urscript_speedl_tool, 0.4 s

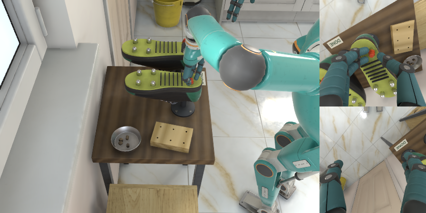R 313 711 1064, 0 100 0, -65 0 -76, 126, tips 0 -75 146, 12 74 147, -12 74 147. L 110 787 771, 0 100 0, -50 0 -87, 17, tips 0 18 145, 12 -16 146, -12 -16 146. Base. Camera 971, 0 77 64, 100 -1 0

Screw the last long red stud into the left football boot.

speedl(in_tool([0.000, 0.000, 0.000, 0.00, 0.00, 0.00]), a=5) # right
rq_move(0) # right
set_thumb([0.000, 0.000, 0.000]) # right
set_index([0.000, 0.000, 0.000]) # right
set_middle([0.000, 0.000, 0.000]) # right
speedl(in_tool([0.002, -0.001, 0.015, 0.00, 0.00, -0.46]), a=5) # left
rq_move(221) # left
set_thumb([0.000, 0.000, 0.000]) # left
set_index([0.000, 0.000, 0.000]) # left
set_middle([0.000, 0.000, 0.000]) # left
set_base([0.000, 0.000, 0.000])
